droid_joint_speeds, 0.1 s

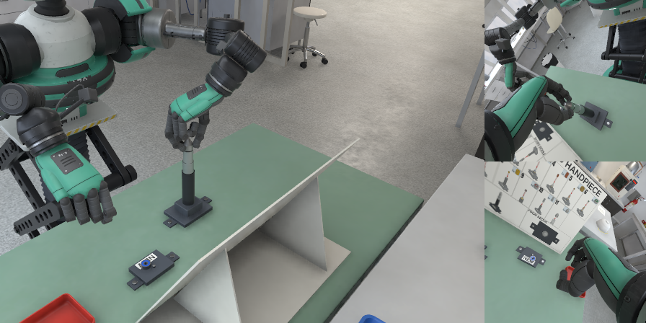R joints 96 70 -77 118 -113 71 -128, 531 -235 154, 3 7 -100, 100 0 3, 11, tips 17 28 106, 18 66 107, 6 43 75, -9 40 66, -21 39 60. L joints 102 22 -78 69 124 -93 -73, 503 11 188, 1 -1 -100, 58 82 -1, 15, tips 15 -31 125, 24 -62 126, 6 -60 126, -10 -40 66, -22 -39 59. Torso joints 221. Base. Camera 1065 -528 656, -51 66 -55, 76 64 6

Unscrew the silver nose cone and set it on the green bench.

[0.07, -0.01, 0.04, 0.04, 0.03, 0.08, 0.02, 0.88, 0.000, 0.000, 0.000, 0.000, 0.000, 0.000, 0.000, 0.000, 0.000, 0.000, 0.000, 0.000, 0.000, 0.000, 0.000, 0.16, 0.76, -0.23, 1.04, 0.07, 1.21, 1.54, 1.00, 0.002, -0.056, -0.018, -0.008, 0.020, -0.008, 0.000, 0.019, -0.005, 0.000, 0.000, 0.000, 0.000, 0.000, 0.000, -0.021, 0.000, 0.000, 0.00]
